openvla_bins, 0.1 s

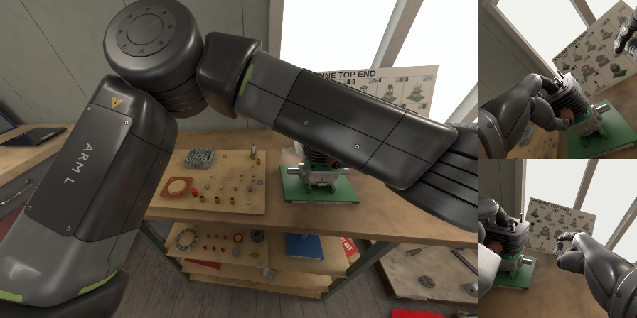R 374 7 307, -25 35 90, 27 -87 42, 0, tips 33 78 94, 29 110 121, 5 40 64, -10 38 59, -22 37 55. L 223 -29 355, 9 29 95, -2 96 -29, 54, tips 14 -6 124, 23 -76 126, 7 -74 126, -10 -43 56, -22 -42 51. Base. Head 25 30. Camera 409, -8 -77 -64

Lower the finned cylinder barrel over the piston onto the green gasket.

128 128 128 128 128 128 0 128 128 128 128 128 128 128 128 128 128 128 128 128 128 128 129 129 128 128 128 128 103 128 128 128 128 128 128 128 128 128 128 128 128 128 128 128 128 128 128 128 128
